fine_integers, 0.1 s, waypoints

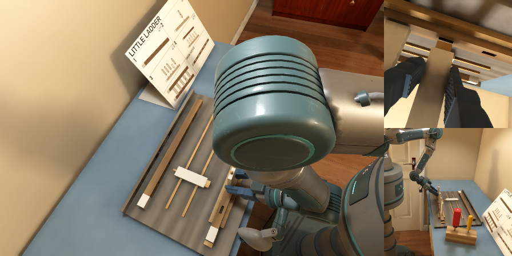R 411 198 106, 76 21 -62, -28 96 -1, 33. Base. Camera 301 381 800, 41 -32 -85, -75 -66 -11
41148,19757,10556,-3175,22199,1451,3346,0,0,0

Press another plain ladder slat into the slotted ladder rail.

41084,19728,9711,-3177,22201,1441,1960,5,3,0
